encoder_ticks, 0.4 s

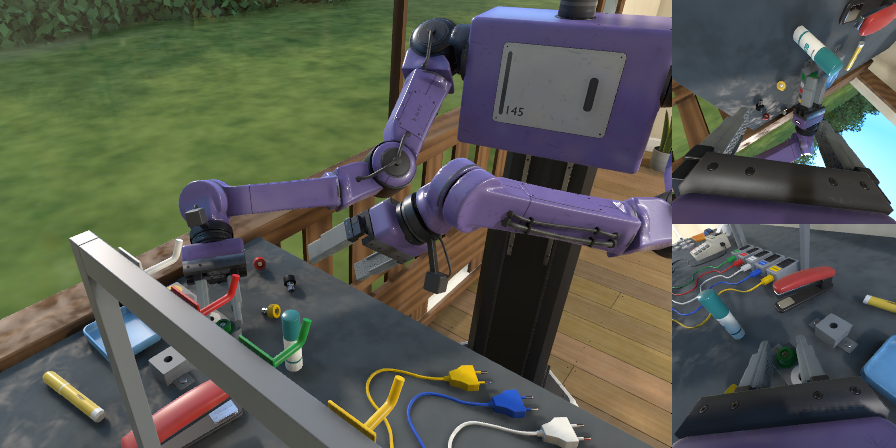R joints 49 -6 -126 63 -16 108 -121, 690 -323 44, 61 62 -50, 71 -70 0, 35. L joints 58 2 122 72 49 67 85, 571 -185 126, 20 -75 -63, 71 -34 62, 94. Torso joints 784. Camera 1092 118 548, -74 -44 -51, -51 86 -1
2610,1979,619,2764,1868,3282,670,35,2712,2067,3437,2866,2609,2807,3018,94,784

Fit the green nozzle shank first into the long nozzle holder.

2596,1991,575,2861,1845,3398,674,42,2713,2067,3437,2866,2609,2807,3018,94,784
